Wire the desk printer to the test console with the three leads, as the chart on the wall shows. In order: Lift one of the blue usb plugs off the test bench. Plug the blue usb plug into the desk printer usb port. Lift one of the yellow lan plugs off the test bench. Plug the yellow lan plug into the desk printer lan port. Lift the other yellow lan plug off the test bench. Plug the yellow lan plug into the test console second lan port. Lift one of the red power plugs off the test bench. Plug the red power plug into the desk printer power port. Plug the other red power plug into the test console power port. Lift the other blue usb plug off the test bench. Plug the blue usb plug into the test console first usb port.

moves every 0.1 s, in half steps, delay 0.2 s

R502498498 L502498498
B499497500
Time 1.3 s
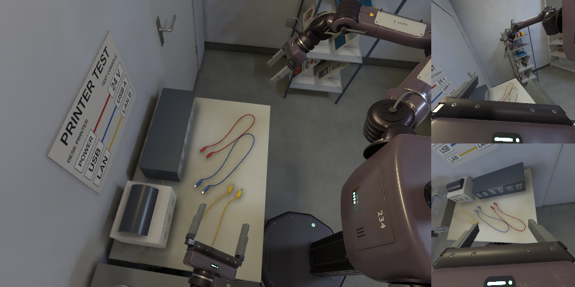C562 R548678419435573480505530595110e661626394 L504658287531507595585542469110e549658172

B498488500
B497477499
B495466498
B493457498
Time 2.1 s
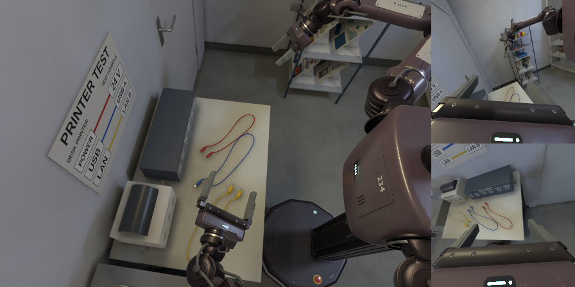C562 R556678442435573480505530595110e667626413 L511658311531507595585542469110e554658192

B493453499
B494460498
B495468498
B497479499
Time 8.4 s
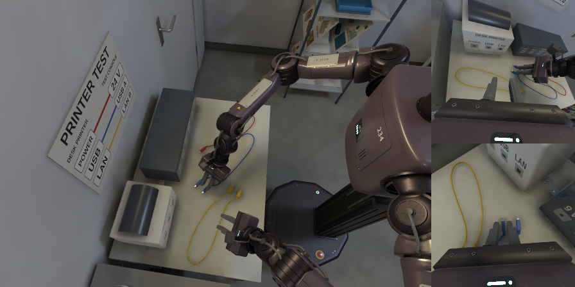C562 R488746334465584459424500565017e562671417 L502711294445569547535469588026e591646208

R491524486
R491520488
R494514493
R500508498
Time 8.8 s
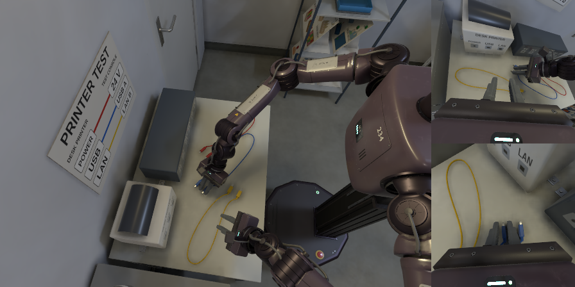C562 R485752331465584459424500565017e561673413 L502711294445569547535469588026e591646208

R502504500
R502500502
hold
R502498502498500500483
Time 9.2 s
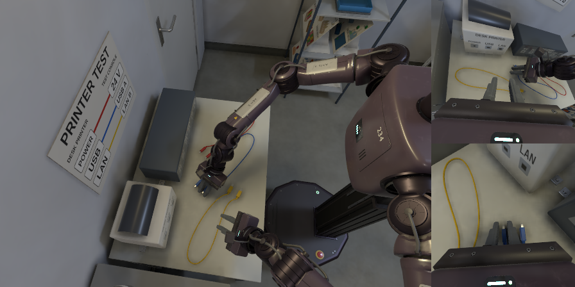C562 R485754330465584459424500565017e561674410 L502711294445569546535469588026e591646208

R502498502
hold
hold
hold
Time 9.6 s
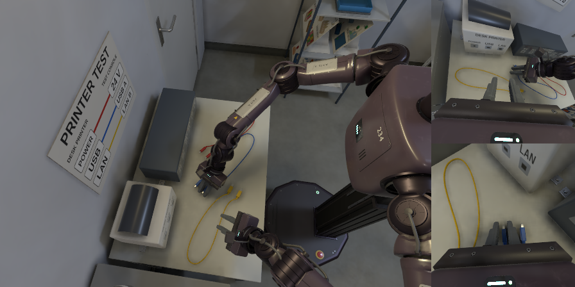C562 R485754330465584458424500565015e561674410 L502711294445569547535469588026e591646208

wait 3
R503488505 L500502508502498498500
R506478507 L495506515503496495500
R508466508498502500500 L488508529505492495500
R512460506493504497500 L483512541506490492500
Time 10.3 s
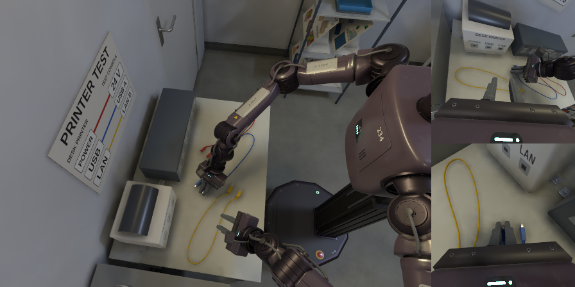C562 R485753330465584458424500565008e561674411 L502712295445569547535468588026e591646208

R508462500487510495500 L481516543508490490500
R504468491480516494500 L483516541508490490500
R503474485478520493500 L488512529506492492500
R502478483475522491500 L494506518503496495500
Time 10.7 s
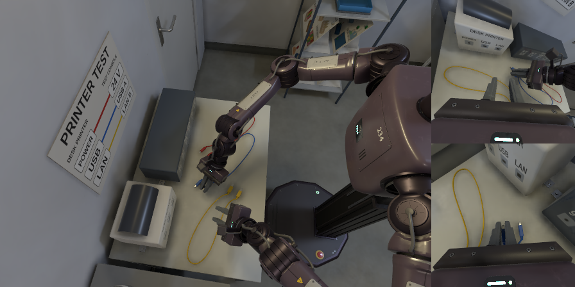C562 R486746331464582455427505568008e562672416 L498715302446570547527462589026e583655212

R502480483474522492500 L498500509502498498500
R503480485474522492500 L501498504
R501478485474522494500
R499478486474522494500
